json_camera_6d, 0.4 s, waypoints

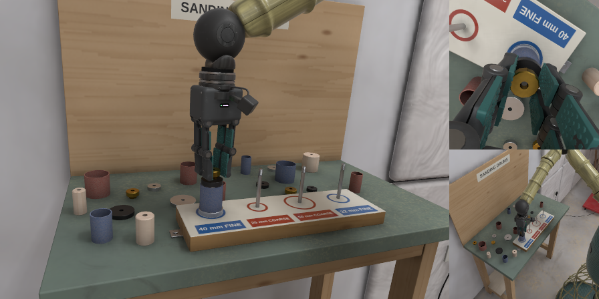R -22 31 613, -6 96 27, -84 10 -53, 25. Camera 1180, 5 -96 -27
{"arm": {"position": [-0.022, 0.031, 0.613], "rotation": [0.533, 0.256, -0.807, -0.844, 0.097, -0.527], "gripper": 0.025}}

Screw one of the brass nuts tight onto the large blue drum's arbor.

{"arm": {"position": [-0.023, 0.031, 0.613], "rotation": [0.126, 0.273, -0.954, -0.990, -0.020, -0.136], "gripper": 0.016}}
